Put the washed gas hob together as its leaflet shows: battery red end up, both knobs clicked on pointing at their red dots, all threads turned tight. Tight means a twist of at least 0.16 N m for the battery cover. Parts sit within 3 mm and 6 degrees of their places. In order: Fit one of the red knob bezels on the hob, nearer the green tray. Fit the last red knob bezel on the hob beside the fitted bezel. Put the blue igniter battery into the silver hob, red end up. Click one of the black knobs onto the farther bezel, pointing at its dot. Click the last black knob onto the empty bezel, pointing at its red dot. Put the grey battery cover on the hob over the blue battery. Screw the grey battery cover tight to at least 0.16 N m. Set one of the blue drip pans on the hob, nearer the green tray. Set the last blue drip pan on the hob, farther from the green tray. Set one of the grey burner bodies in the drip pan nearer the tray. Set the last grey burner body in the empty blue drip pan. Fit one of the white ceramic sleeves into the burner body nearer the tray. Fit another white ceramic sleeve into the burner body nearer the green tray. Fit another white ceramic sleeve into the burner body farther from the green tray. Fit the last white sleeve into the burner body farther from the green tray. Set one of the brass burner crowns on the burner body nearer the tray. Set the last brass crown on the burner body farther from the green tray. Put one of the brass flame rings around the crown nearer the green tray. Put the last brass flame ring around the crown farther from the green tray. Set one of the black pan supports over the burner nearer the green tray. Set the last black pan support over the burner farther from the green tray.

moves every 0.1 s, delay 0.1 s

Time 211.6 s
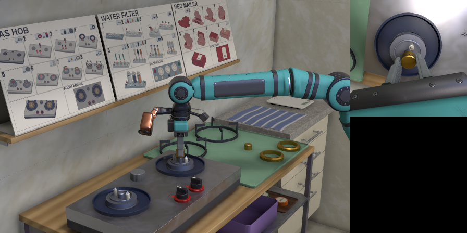C518 R504673672500600500502500400031

R501504501
R501505501
R501505500
R501505500
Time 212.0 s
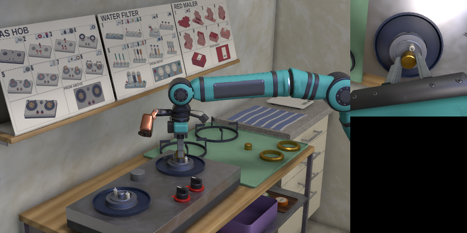C518 R504675672500600500502500400031

R502505500
R501506500
R502505500
R501505500
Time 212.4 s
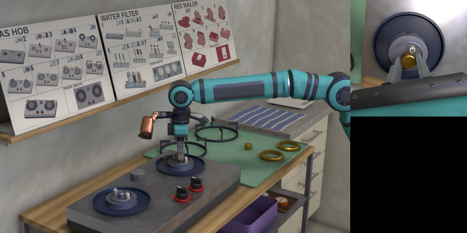C518 R504677672500600500502500400031

R502504500
R501503500
hold
hold
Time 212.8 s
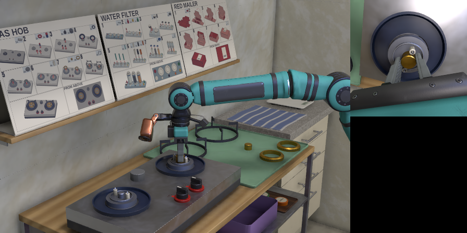C518 R504679672500600500502500400031

R501499500500500500511
hold
hold
hold
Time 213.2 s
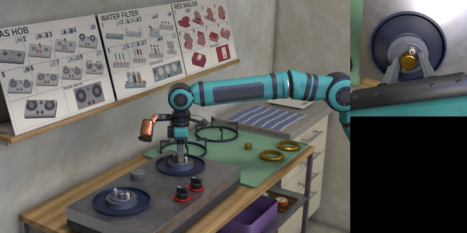C518 R504679672500600500502500400042

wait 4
R502498501
hold
hold
R501489501
R501480501
R504471504
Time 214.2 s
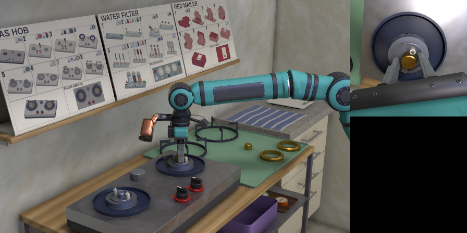C518 R505678672500600500502500400042

R508470508
R515475517499500501500
R523485527499500502500
R533497540500500504500
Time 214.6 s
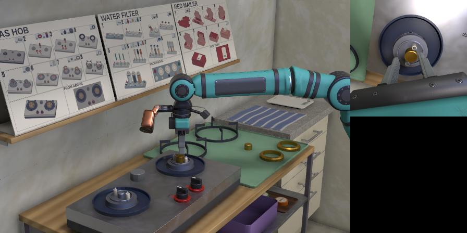C518 R506670674500600500502500400042

R542507551500500506500
R549514559500500508500
R553518564500500509500
R555520567500500510500
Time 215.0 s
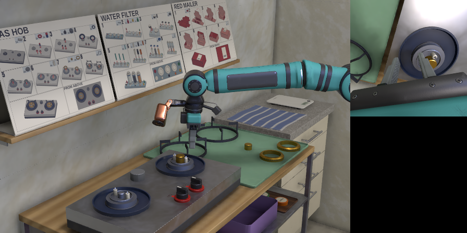C518 R517671687495600499502500400042

R556521568500500510500
R557521568500500511500
R556521568500500511500
R557520568501500511500
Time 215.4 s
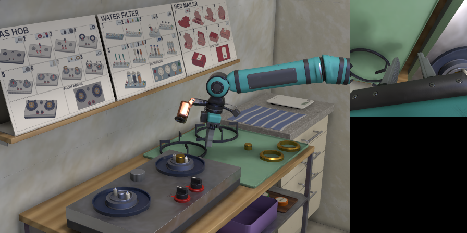C518 R533678708484599499503499400042

R556520568501500511500
R556520568501500511500
R556521568500500510500
R556521568500501510500
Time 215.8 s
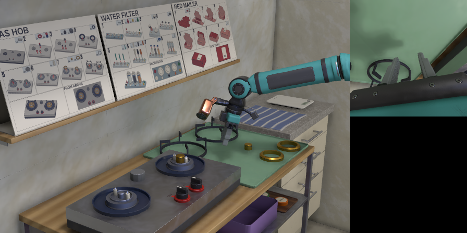C518 R550685729472596499503499400042

R555520567500501509500
R551519562501501508500
R546516555501500506500
R538513545501500504500
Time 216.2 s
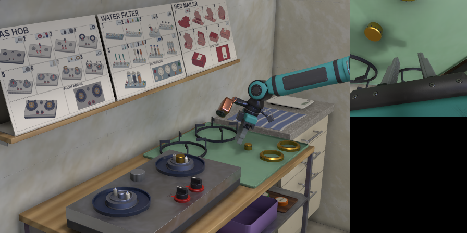C518 R566691749462593498502499400042

R529510534
R519506521
hold
hold
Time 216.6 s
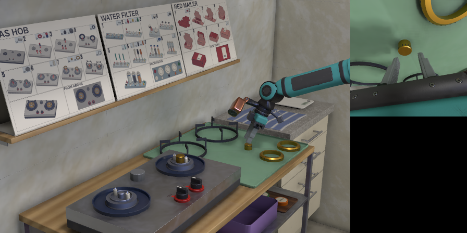C518 R577695761459591498503499400042

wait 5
R500499499
hold
hold
R500503499500500500503
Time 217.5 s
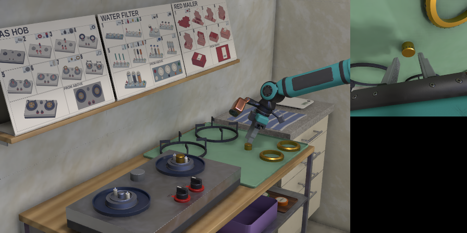C518 R577696762459591499502500400042

R500508498
R500513498
R500516499
R501515499
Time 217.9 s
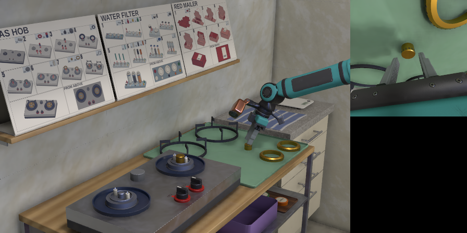C518 R577697762459591499502500400045

R501512499
R501507499
hold
hold
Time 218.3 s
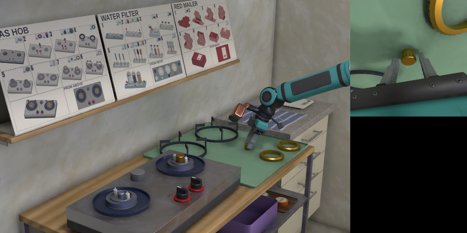C518 R577702762459591499502500400045

hold
hold
R501499500500500500460
R501499500500500500460
R501499500500500500460
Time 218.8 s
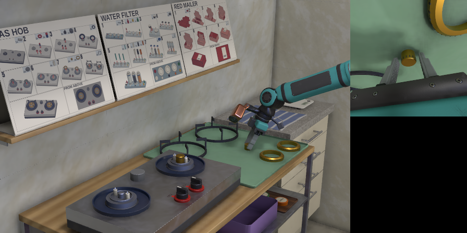C518 R577702762459591499502500400044

R500499500500500500490
R500499499500500500490
R500499499500500500490
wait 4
R495494488
R489489477
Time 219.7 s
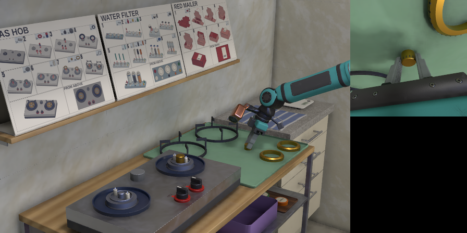C518 R577702762459591499502500400031

R484484467
R481481462
R477478454500500501500
R473475446
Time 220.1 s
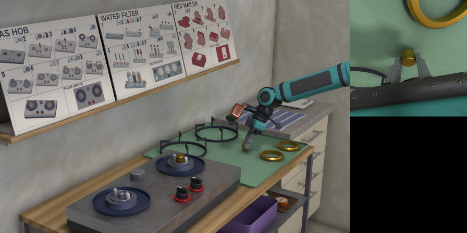C518 R573699754460592499502500400031

R468471438
R465470433
R463469430
R461469428
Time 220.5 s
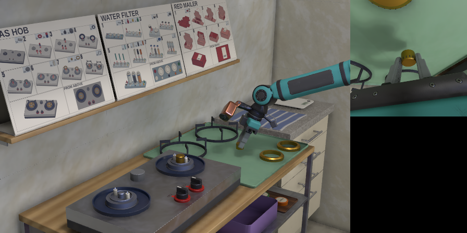C518 R562690734459591499502500400031

R461470428
R460470428
R459471428
R458472428
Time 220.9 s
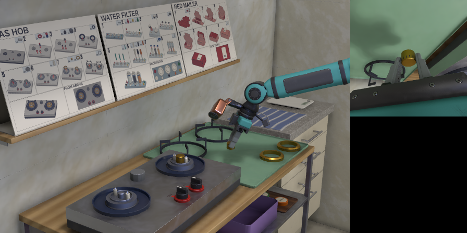C518 R552683715459591500502500400031

R457473428
R456474429
R455475429
R454475429
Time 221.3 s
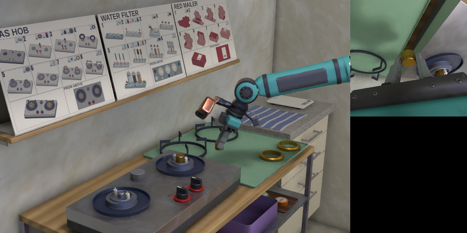C518 R539675694459591500502500400031

R452477430
R451478431
R450481432
R449482432
